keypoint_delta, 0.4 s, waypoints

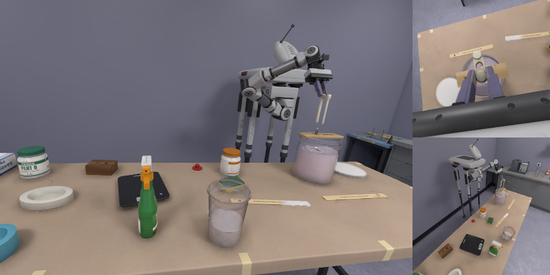R 535 15 891, 9 82 -57, -99 0 -16, 20. Base. Camera 421, 2 28 96, 100 -6 0

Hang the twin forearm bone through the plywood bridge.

R497518498481501498520501504 B500500500
